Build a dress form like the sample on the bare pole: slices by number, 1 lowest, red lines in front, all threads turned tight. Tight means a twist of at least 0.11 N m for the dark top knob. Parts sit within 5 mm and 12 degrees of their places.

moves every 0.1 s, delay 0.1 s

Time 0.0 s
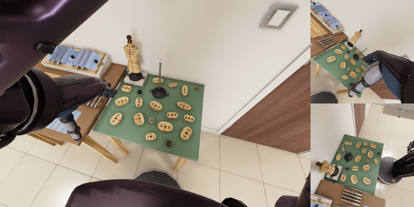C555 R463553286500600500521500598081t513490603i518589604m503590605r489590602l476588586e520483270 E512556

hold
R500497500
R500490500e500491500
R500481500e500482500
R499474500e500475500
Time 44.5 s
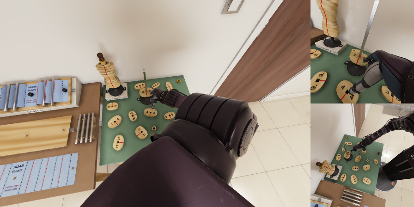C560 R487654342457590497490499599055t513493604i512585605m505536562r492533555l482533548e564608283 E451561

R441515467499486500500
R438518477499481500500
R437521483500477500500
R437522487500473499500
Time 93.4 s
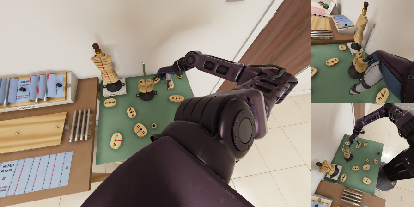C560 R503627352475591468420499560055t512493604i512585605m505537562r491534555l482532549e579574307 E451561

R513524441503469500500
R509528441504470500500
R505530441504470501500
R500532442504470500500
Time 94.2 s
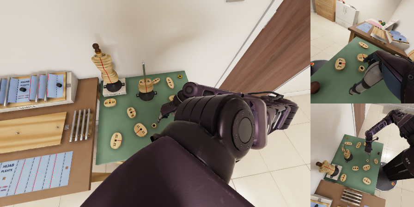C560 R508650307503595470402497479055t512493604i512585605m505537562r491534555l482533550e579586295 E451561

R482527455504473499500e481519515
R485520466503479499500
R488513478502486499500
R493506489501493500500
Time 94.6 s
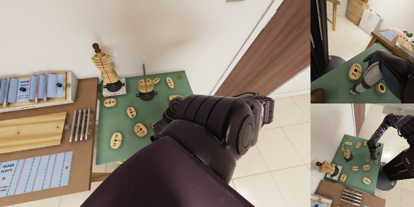C560 R503659291513596477414500449055t512493604i512585605m505537562r491534555l482533550e573592299 E451561

hold
R499500499
hold
hold
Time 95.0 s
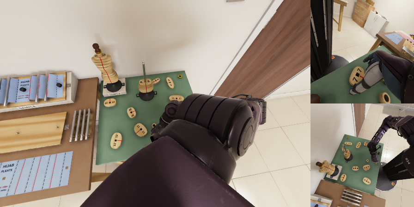C560 R502660290514597478416500445055t512493604i512585605m505537562r491534555l482533550e572593299 E451561

R500508500t500507501i500493501
R500514500
R500516500
R499511500t500505501i500497501
R499506500t500501500i500499500
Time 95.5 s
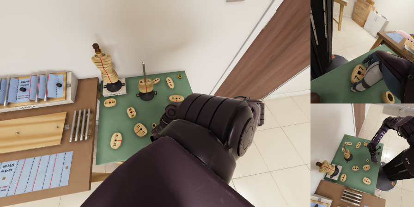C560 R502665290514597478416500445046t512500605i512579606m505537562r491534555l482533550e571596298 E451561

Rt500504500i500496500
Rt501509500i501490500m500500497r500500498l500501498
Rt501514500i501486500l501500498
Rt500497499i500504499m500500501r500499501l500500501
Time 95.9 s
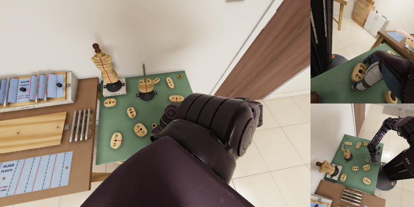C560 R502666290514597478416500445037t513505605i513573606m505537561r491534554l482533549e571596298 E451561

Rt500494499i500507499r500500502
Rt500498500i500502500r500500502
Rt500507500i500492500m500500499r500500499l500501500
Rt500515500i500484500m500500497r500500497l501500498
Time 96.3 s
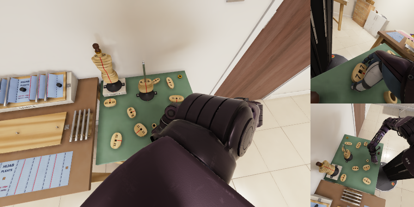C560 R502666290514597478416500445042t513502605i513577606m505537562r491534555l482533550e571596298 E451561

Rt500509500i500492500m500499500r500499500l501500500
Rt500502500i500499500m500500501r500500501
Rt501508500i501493500m500500499r500501500l500500499
Rt501514499i501486499m500500497r500500497l500500498
hold
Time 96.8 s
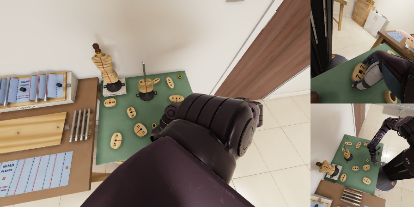C560 R502666290514597478416500445036t513506605i513573606m505537561r492534554l482533549e571596298 E451561

R499499500t500515499i501484499m500500497r500500498l501500498
R499493502500501500500t500515499r500500498l501501498
R498484507500504500500m500500497r500500498
R498471517500511500500r500500498l500500498
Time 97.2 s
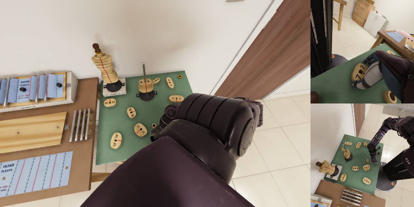C560 R502664290514597478416500446035t512507605i513572606m505537557r492534551l483533546e572594299 E451561

R496461527500518500500
R494454536500524499500m500500498r500500498l500500498e516476504
R492452540500528499500
R490453542500531500500
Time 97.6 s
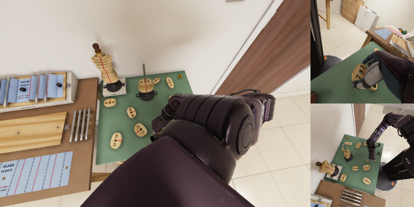C560 R500649301508597475405500468035t512507605i513572606m505537555r492534549l482533544e577586300 E451561

R487454542500532500500t501516499m500501499r500501499l500501499
R483457540500533500500
R479460538500535500500
R475466535501536500500
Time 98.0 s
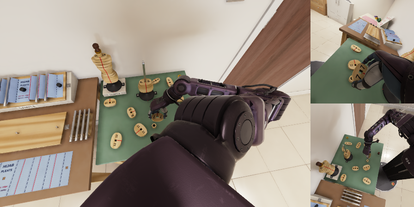C560 R495632316498597474400500509035t512507605i513572606m505537553r492534548l482534543e579583300 E451561

R471472531500538500500m500500499r500501499l500501499
R470484525500539500500e477530503
R470496519500540500500e471541496
R475513511500540500500e470543488
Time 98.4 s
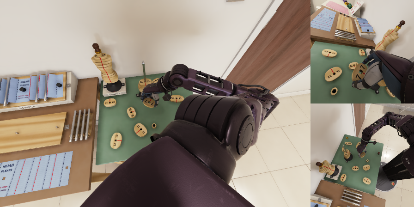C560 R486623327488597477413501550035t512507605i513572606m505537553r492535547l482535543e574589302 E451561

R480528505501540500500e470543477
R489543499501538500500e472543458
R495553494501535500500
R501561490500532500500
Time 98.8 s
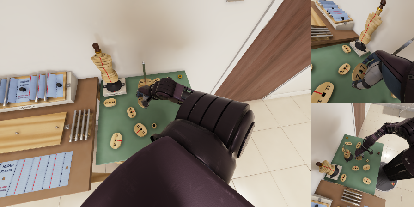C560 R478634330477597488454500589035t512507605i513572606m505537552r492535547l482535542e560609288 E451561

R504565489500528500500
R506560490501522499500
R506552491501517499500
R505537493500510499500
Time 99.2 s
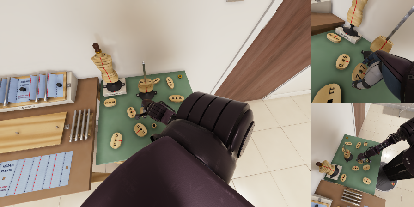C560 R479657327474596497487500599035t512507605i513572606m505537552r492535547l482535542e550617267 E451561

R503524496500505499500
R502511499
hold
hold
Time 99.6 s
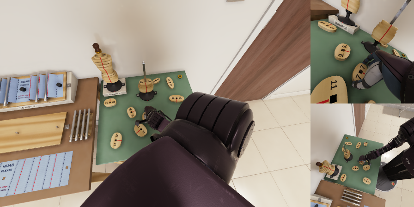C560 R481665326474597498494500600035t512507605i513572606m505537552r492535547l482535542e548618263 E451561

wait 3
R499500500
R499500501
hold
hold
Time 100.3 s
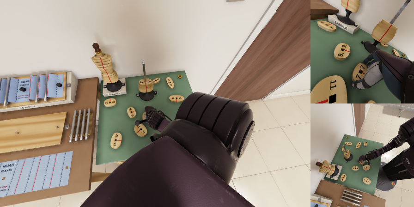C560 R481666326475597498494500600035t512507605i513572606m505537552r492535547l482535542e548618263 E451561

hold
Rt501512499i500488499r500501500
R499499499t500504500i500496500r500501500
Rt500499500i500501500r500499500e502499502
Rt500497500i501503500r500499500
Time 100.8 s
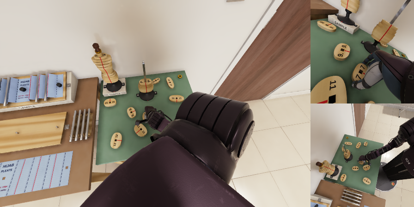C560 R481665326475597498494500600036t512506605i512572605m505537552r492536547l482535542e548618263 E451561

Rt500495500i500505500
R500499500t500492500i500507500m500499504r500499503l501498502
R501494501t500494500m500498506l500498504
R502486503499498500500i500503500m500499507r500499506
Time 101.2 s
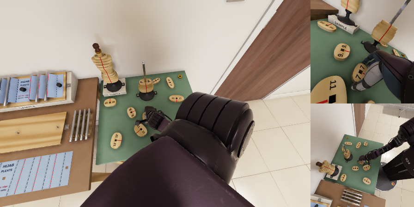C560 R481665326475597498494500600045t512500605i513579606m505537554r492534548l482534543e549618264 E451561

R503476509496489499500m500500505l500499505
R503468514493480499500m500501504
R502468516492470499500r499500503l501500503
R500473514492464500500
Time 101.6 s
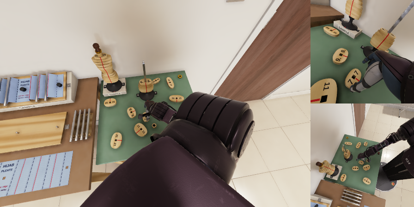C560 R482656330476597489477506597048t512498605i513581606m505536561r492534553l482533549e555615274 E451561

R498482509493461501500m500500501l500500501
R497489505493461502500r500500501
R497496501495461503500
R497501499496461504500
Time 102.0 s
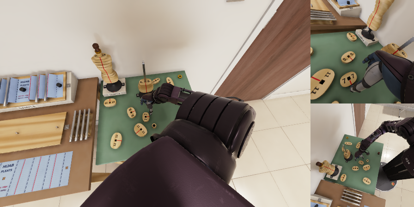C560 R482649332487594469428513569048t512498605i513581606m505536562r491534555l482533550e566596305 E451561

R497506497497462505500
R497509496497465505500
R498512495497466506500
R498515493497466506500
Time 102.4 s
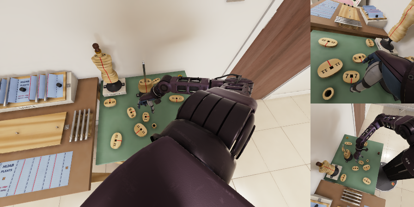C560 R482652330497593463406510533048t512498605i513581606m505536562r492534556l482533550e564589316 E451561

R497517492496467507500
R496518491496468507500
R497514493497475506500
R498510494498482504500
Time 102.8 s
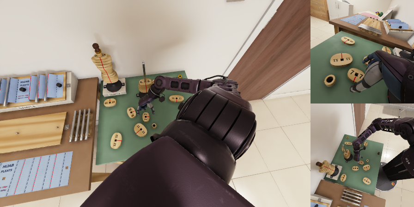C560 R481658328506591459400502491048t512498605i513581606m505536562r492534556l482533550e556594319 E451561

R499505497
hold
hold
hold
R500503499t500511500i500489500
